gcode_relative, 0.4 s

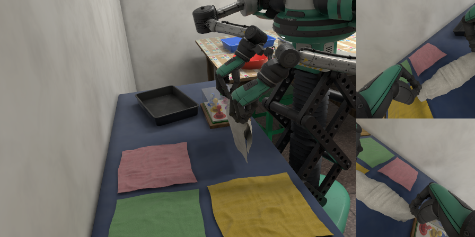R 416 31 186, 4 3 -100, 93 -37 3, 0, tips 15 37 122, 22 43 123, 6 45 124, -10 43 56, -22 41 51. L 489 220 189, -2 -10 -99, -90 43 -3, 0, tips 14 -41 121, 22 -44 124, 8 -49 122, -10 -43 56, -22 -42 51. Base. Camera 968 875 608, -34 -83 -44, -89 43 -11

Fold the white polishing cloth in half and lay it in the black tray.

T1 G91 G1 X18.3 Y-17.2 Z1.2 A0.3 B-0.1 C2.5 S0.0
T2 G91 G1 X9.3 Y-13.7 Z0.8 A0.0 B0.0 C2.5 S0.0
